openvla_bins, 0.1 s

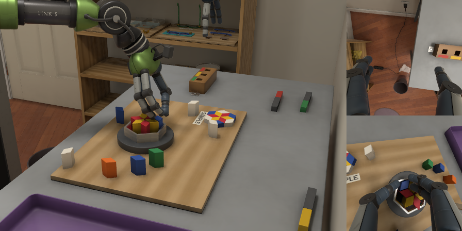R -30 -12 963, 30 95 -8, -53 9 -84, 19, tips 0 -18 145, 12 16 146, -12 19 147. L 129 -306 1438, 9 88 47, -34 47 -81, 126, tips 0 75 145, 12 -74 147, -12 -74 147. Camera 491, 0 -90 -43

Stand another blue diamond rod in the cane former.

128 122 125 128 128 128 39 128 128 128 128 128 128 128 128 128 128 128 128 128 128 128 255 128 128 128 128 128 128 128 128 128
